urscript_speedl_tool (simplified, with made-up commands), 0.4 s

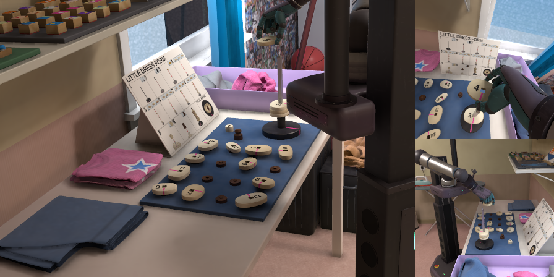R 167 452 1949, -27 92 -30, -74 0 67, 35, tips 15 13 124, 15 82 125, 6 44 65, -10 41 59, -22 40 53. Base. Camera 783, -3 37 93, 100 7 0

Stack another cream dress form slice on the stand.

speedl(in_tool([-0.023, -0.062, 0.040, 0.17, 0.00, -0.36]), a=5)
rq_move(202)
set_thumb([0.000, 0.000, 0.000])
set_index([0.000, 0.000, 0.000])
set_middle([0.000, 0.000, 0.000])
set_ring([0.000, 0.000, 0.000])
set_little([0.000, 0.000, 0.000])
set_base([0.000, 0.000, 0.000])
